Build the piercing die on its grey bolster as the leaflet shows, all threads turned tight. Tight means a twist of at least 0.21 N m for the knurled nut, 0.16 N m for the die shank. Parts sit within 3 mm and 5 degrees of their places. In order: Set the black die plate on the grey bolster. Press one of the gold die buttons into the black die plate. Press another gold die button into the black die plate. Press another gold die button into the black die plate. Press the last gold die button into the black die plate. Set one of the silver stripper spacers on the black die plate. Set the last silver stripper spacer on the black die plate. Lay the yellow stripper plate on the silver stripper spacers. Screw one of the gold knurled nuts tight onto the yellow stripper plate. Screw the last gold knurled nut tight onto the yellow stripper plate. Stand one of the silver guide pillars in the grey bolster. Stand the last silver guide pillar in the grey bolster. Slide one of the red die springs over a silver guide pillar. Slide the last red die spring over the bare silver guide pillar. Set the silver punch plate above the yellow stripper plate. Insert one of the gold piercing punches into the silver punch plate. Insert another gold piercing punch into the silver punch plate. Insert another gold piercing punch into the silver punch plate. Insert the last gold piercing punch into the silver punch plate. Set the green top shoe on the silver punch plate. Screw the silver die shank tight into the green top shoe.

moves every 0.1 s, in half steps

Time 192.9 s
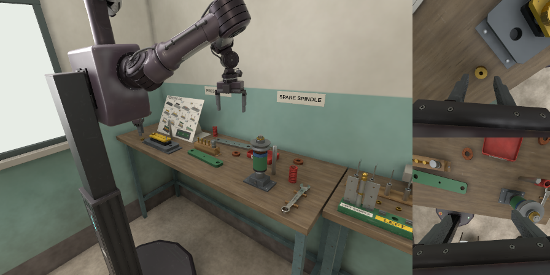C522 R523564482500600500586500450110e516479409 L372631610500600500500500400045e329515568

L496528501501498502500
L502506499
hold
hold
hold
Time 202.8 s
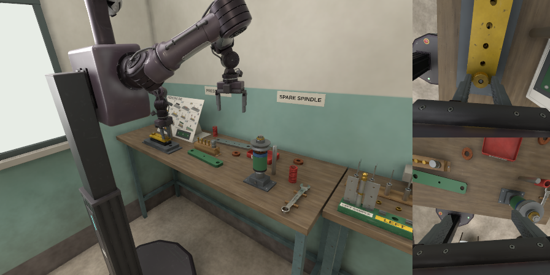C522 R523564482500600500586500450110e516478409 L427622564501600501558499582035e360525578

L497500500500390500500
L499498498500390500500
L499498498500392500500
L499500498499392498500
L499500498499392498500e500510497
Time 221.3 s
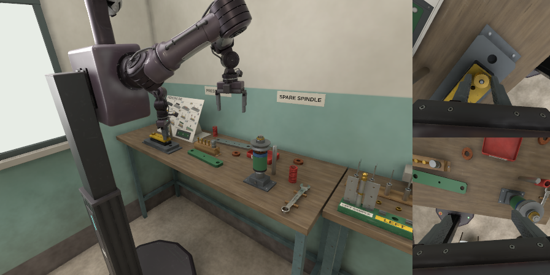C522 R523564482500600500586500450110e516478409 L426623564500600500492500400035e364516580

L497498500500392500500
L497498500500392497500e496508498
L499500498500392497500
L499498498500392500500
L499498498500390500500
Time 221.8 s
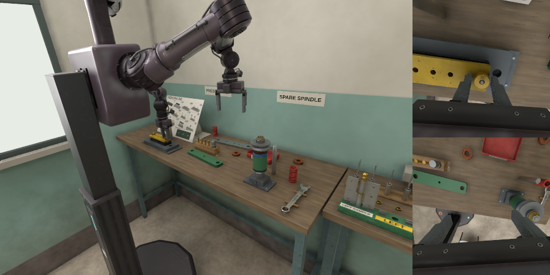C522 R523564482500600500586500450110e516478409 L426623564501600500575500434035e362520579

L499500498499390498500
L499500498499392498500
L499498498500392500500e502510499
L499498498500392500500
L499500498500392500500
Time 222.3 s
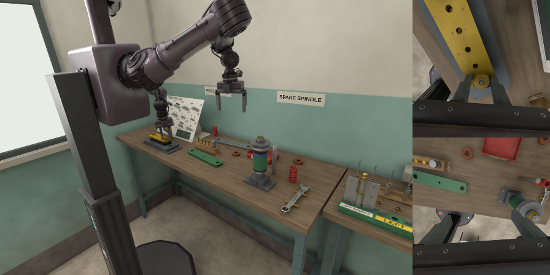C522 R523564482500600500586500450110e516478409 L426623564501600501592499540035e360523578

L497500500500392500500e502508499
L497498500500392500500
L499498498499390498500
L499500498499390498500
L499498498500392500500
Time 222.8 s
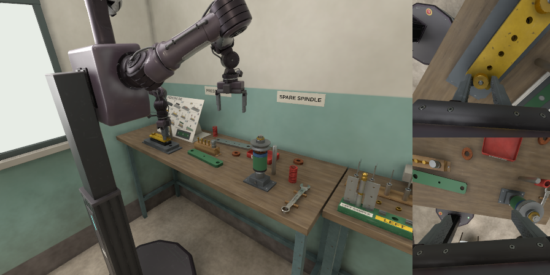C522 R523564482500600500586500450110e516478409 L426623564501600500513500599035e359527577

L499498498500392500500e504508499
L499500498502392499500
L499498498502392499500
L497498497499398498480
L499500498499428498500
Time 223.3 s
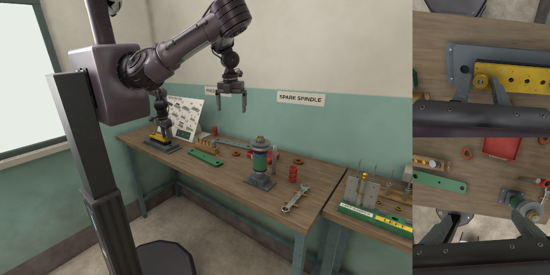C522 R523564481500600500586500450110e516478409 L426623564500600501423500564035e358529577

L499500498500464500500
L499498498500488500500
L499498498
hold
hold
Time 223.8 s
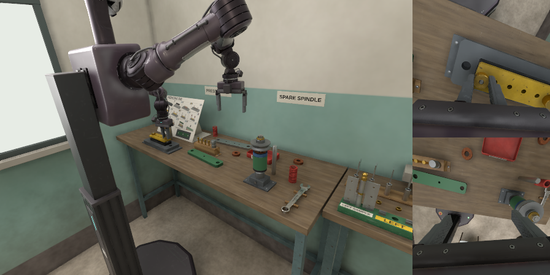C522 R523564481500600500586500450110e516478409 L426623563500600500414500550025e357530576

hold
hold
L496498501500546500500e508490504
L496498501501592502500
L496498501501608502500
L496498501501610502500
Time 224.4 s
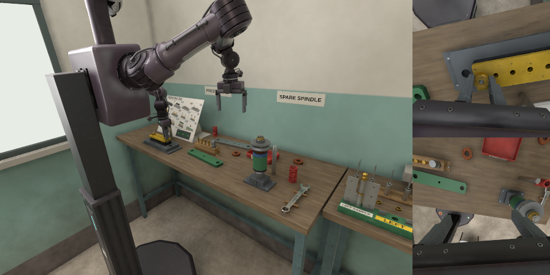C522 R523564481500600500586500450110e516479409 L427623563501600500461500592025e358528577

L496498501501612502500e511488504
L496498501501612502500
L496500501503612500500
L496500501503612500500e511486504
L496500501503610500500
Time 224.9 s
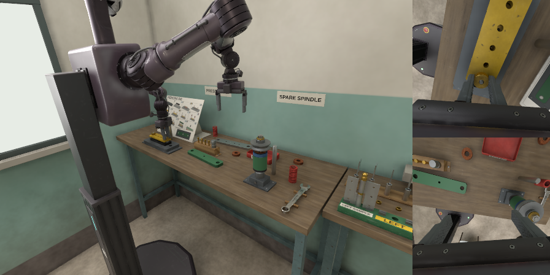C522 R523564481500600500586500450110e516478409 L427623563501600500560500580025e359525578

L496500501503610500500
L496500501503612500500
L496500501503612500500
L496500501503610500500e514484504
L496500501503610500500
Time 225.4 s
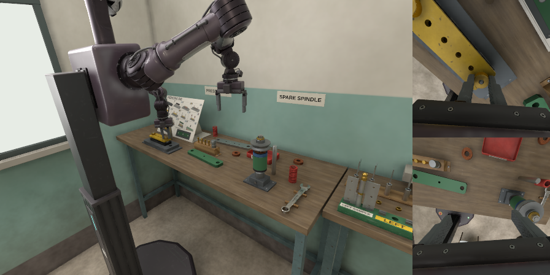C522 R523564481500600500586500450110e516478409 L426623563500600500599500489025e361522579

L496500501503612500500
L496500501503612500500
L496500501502610499500
L496500501502610499500e510484502
L496500501503612500500
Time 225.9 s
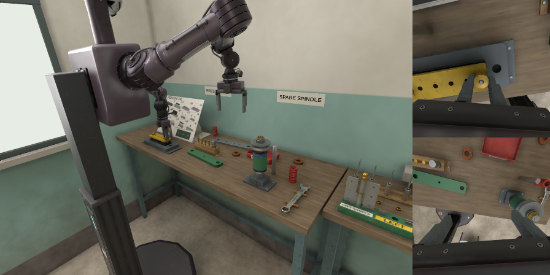C522 R523564481500600500586500450110e516478409 L426623563501600500550499413025e362519579

L497500500501612502500
L497500500501610502500
L497500500501610502500e518482503
L496500501503610500500
L496500501503610500500
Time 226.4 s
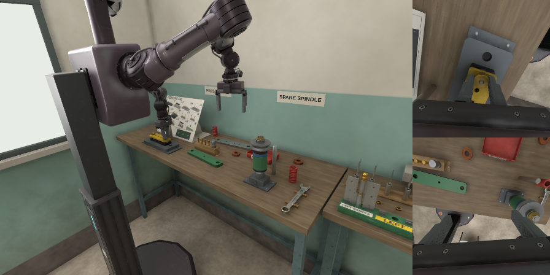C522 R523564481500600500586500450110e516478409 L426623563501600500441500419025e365514580

L496500501503610500500
L496500501503602500510
L497500500503572500500
L497498500501536502500e515488503
L497498500500506500500
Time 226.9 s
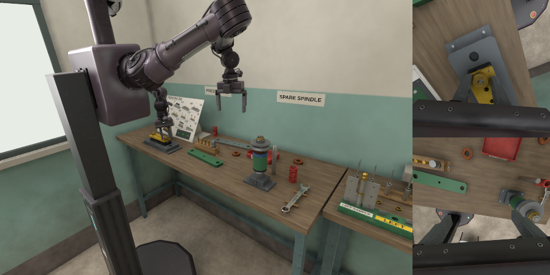C522 R523564482500600500586500450110e516478409 L426623564500600500404500472035e367511580

L500498500502482499500
L499498498502448499500
L499498498500418500500
L497498497500406500500
L499498498500404500500
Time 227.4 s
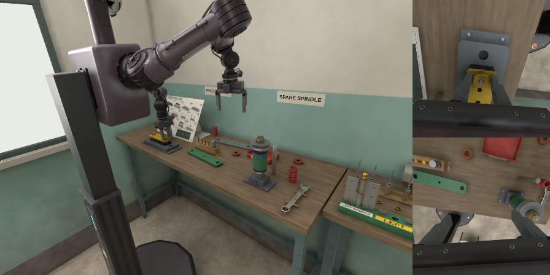C522 R523564482500600500586500450110e516478409 L426623563500600500439500421035e366514580

L499500498499402498500
L499500498500402497500e494508499
L497498500502402499500
L499498498500402500500
L499500498500404500500
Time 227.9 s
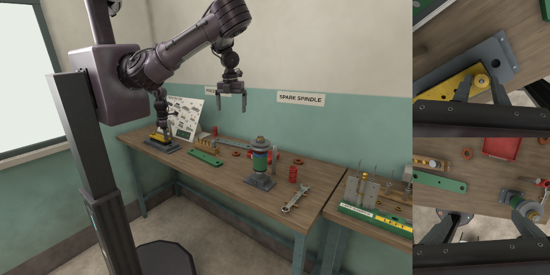C522 R523564481500600500586500450110e516479409 L426623563501600500527500404035e363517580

L499500498500404500500
L497498500499402498500
L499498498499408498480
L499498498500436500500e507504499
L499500498500466500500
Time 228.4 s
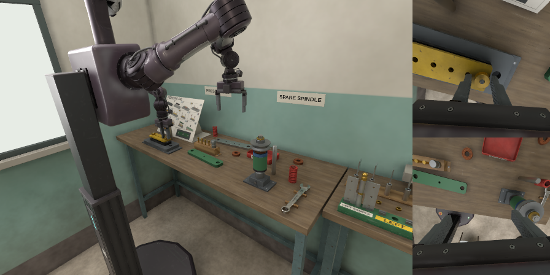C522 R523564482500600500586500450110e516478409 L426623564501600500586500449031e362520579

hold
L496500501
hold
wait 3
L497500500501540502500
L497500500501578502500
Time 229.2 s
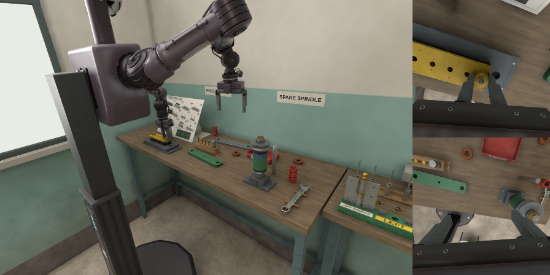C522 R523564481500600500586500450110e516478409 L426623563501600500581499441025e362520579

L497500500501592502500
L496500501501592502500
L496500501501580502500e513488503
L496500501503568500500
L496500501503562500500
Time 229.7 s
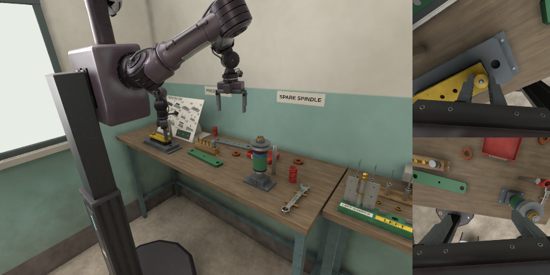C522 R523564481500600500586500450110e516478409 L426623563501600500516500401025e363517579

L496500501501558502500
L496500501501558502500
L496500501501560502500e513488503
L497500500501560502500
L497500500501556502500
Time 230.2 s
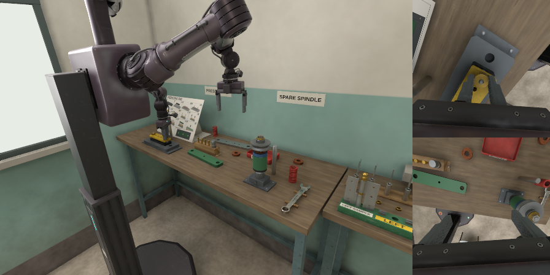C522 R523564481500600500586500450110e516479409 L426623563500600500462500408025e365515580

L497500500500536500500
L497500500502516499500
hold
hold
L497500500500504500513
hold
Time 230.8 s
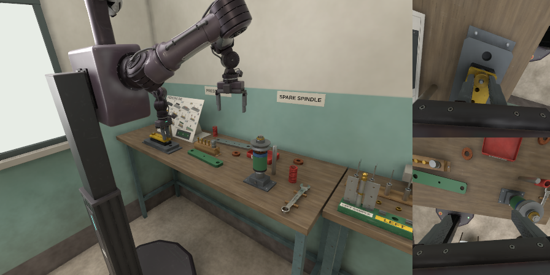C522 R523564481500600500586500450110e516479409 L426623564500600500448500414025e365514580

hold
hold
hold
L499498498
R502502496500500500460 L499492498
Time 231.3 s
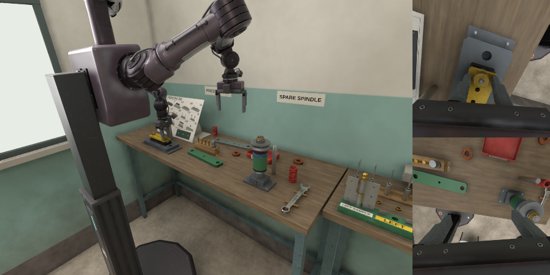C522 R523564482500600500587500450110e516479409 L426623564500600500447500415038e365514580

R524514488500500500460 L499466498500498500500
R550528479500500500460 L500438500500494500500
R571542470 L501424507500484500500
R584550464 L500426513500472500500
R589550463502500499460 L501432514500464500500
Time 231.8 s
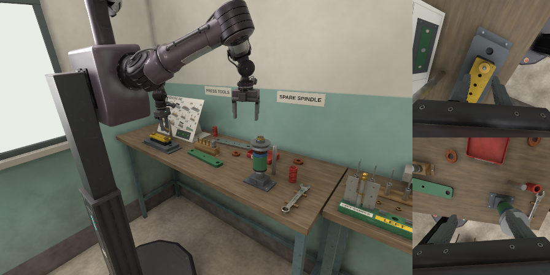C522 R538573476499600499586500450089e517484408 L426608565501600500458501409038e360509579

R590550465502498499460 L500438516500462500500e490474498
R589550466500498497463e516538510 L498440517498462501500
R586550466500500497500e517548514 L498440517498464501500e497470500
R581558467e518548522 L501440517500464500500e499460496
R574560470e516546529 L501440517500462500500e501452494
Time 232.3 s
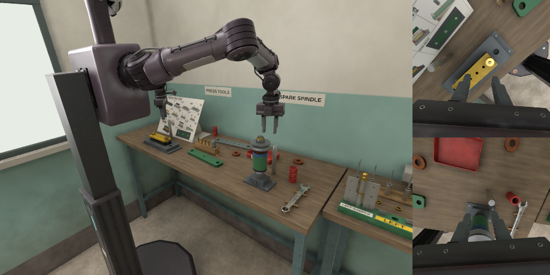C522 R565589466499600500587500450037e521494410 L427590571501600500496500400038e356501578

R546560480e512544524 L500440516500462500500e504450492
R516552492e508538516 L498440517500464500500e504450489
R500528500 L497440515500464500500e504456489
R496506501 L497442515500464500500e505466491
L498442517500464500500e507464489
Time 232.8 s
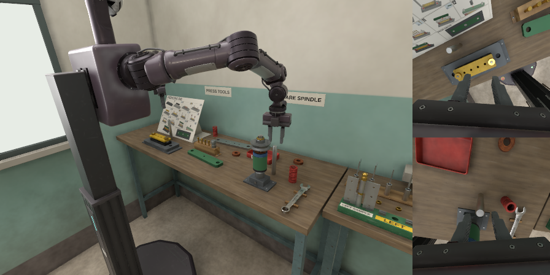C522 R569599464500600500587500450037e523501412 L427574575501600500530500405038e355489575

L498444517498464501500e507458486
L499452514500470500500e507460486
L500466510500480500500e506476492
L498482504500490500500
L497494500
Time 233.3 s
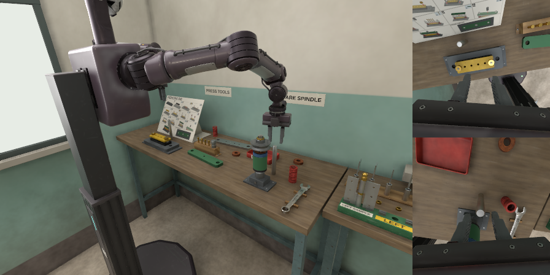C522 R569599465500600500587500450037e523501412 L428564578500600500549500413038e355481572

L497498500500500500500
hold
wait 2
R496518498
R494538499e505524512
R496546498e506532516
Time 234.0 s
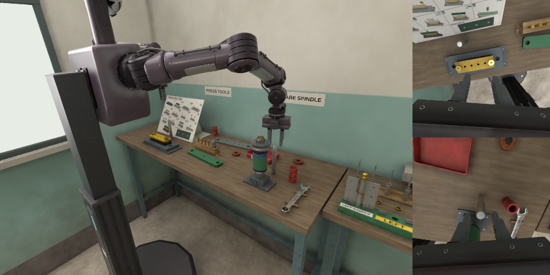C522 R569603465500600500587500450037e523503413 L428564578500600500549500413038e355481572

R497544500e504530517
R497540500
R496534498
R496518498
hold
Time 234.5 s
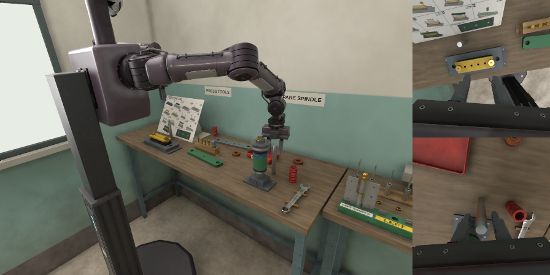C522 R569613465500600500587500450037e524509415 L428564578500600500549500413038e355481572

R497498500
R499498498500500500463
hold
R497498500
hold
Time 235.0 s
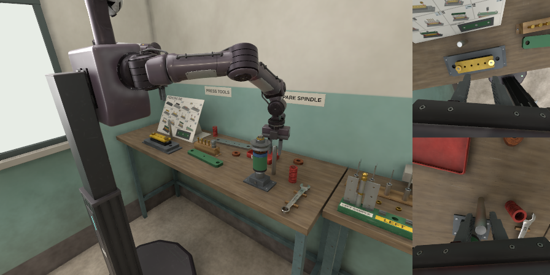C522 R569613465500600500587500450023e524509415 L428564578500600500549500413038e355481572

hold
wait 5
R496496501
hold
hold
hold
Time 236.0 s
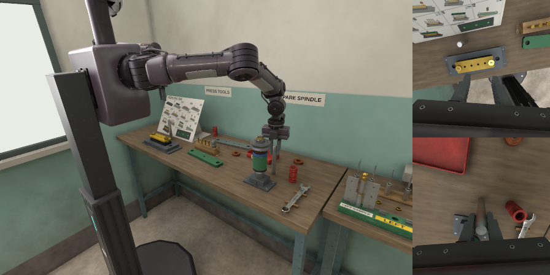C522 R569613465500600500587500450019e524509415 L428564578500600500549500413038e355481572

R491466502
R479438507
R451436519500498500500
R417452532
R402464542500498500500
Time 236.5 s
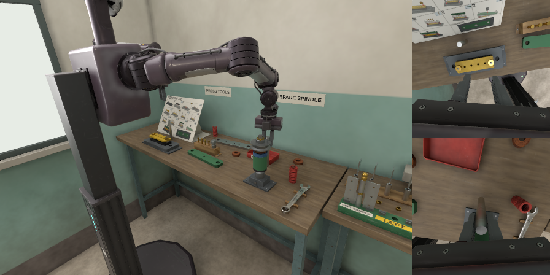C522 R559602469500600500587500451019e523505410 L428564578500600500549500413038e355481572

R398472543500498500500
R398474543500498500500e501488507
R399476544500496500500e503486523 L497500500
R399476544e506492529
R398476543501498502500e505492535
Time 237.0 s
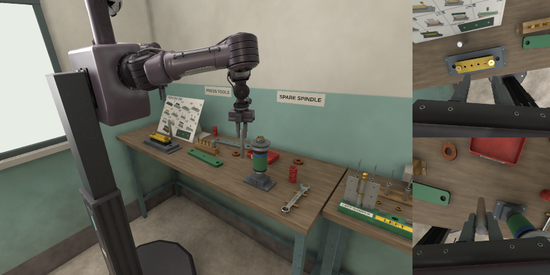C522 R532596481501600500588499453019e523502412 L428564578500600500549500413038e355481572

R397476541501498502500e504484543
R399474541e503472551
R399476541500498500500e501472567
R404476540500496500500e497468569
R420480532e492468563
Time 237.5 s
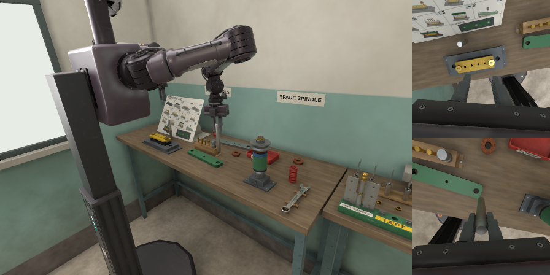C522 R504590492500600500590500456019e523495426 L428564578500600500549500413038e355481572

R442484521e493480548
R469492510e496492527
R491496502
hold
hold
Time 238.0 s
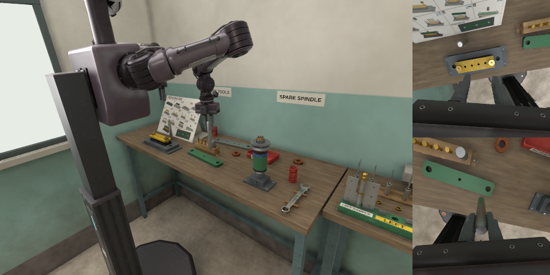C522 R496588496500600500590500456019e522492432 L427564579500600500549500413038e355481572

hold
hold
hold
R499498496
hold
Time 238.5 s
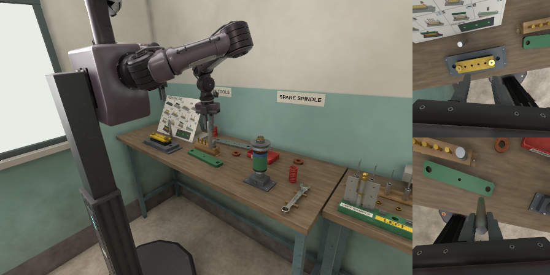C522 R497588496500600500590500456019e522493431 L427564579500600500549499413038e355481572

hold
hold
R499496498 B500500503
B501501511
B501503523
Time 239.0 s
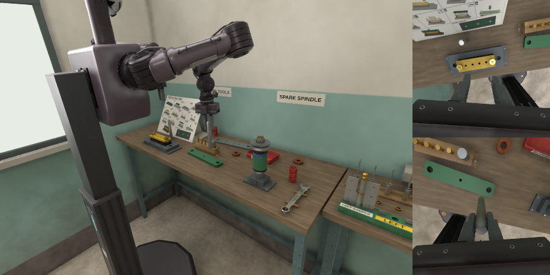C522 R496588498500600500591500458019e523493433 L425564579500600500551500414038e353481572

B502505536
B502506547
B502507557
B502507564
B503508570
